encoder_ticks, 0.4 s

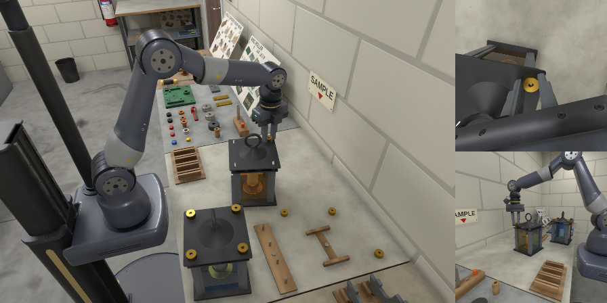R joints -9 37 70 0 73 -96, 562 76 1051, 0 0 -100, 97 26 0, 23. Torso joints 535. Base. Camera 257 -685 1652, 16 76 -63, 97 -24 -5
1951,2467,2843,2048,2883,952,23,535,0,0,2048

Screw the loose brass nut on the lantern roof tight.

1952,2468,2842,2049,2883,1569,0,535,0,0,2048
